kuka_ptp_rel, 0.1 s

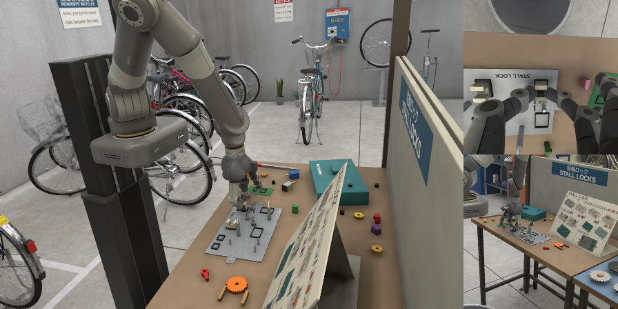R joints 34 43 46 140 -80 30 -32, 385 77 40, -3 8 -100, -12 99 8, 12, tips 0 -19 176, 30 96 176, 0 16 178, -30 105 172. Torso joints 852. Base. Camera 857 -758 599, -47 80 -38, 88 47 -10

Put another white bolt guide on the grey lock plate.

PTP_REL {A1 -1.26, A2 0.58, A3 -0.10, A4 -1.10, A5 0.93, A6 2.21, A7 -1.12}
GRIP(0.0)
SET_index({index_x 0.0, index_y 2.3, index_z -1.2})
SET_ring({ring_x 0.0, ring_y 2.0, ring_z -1.2})
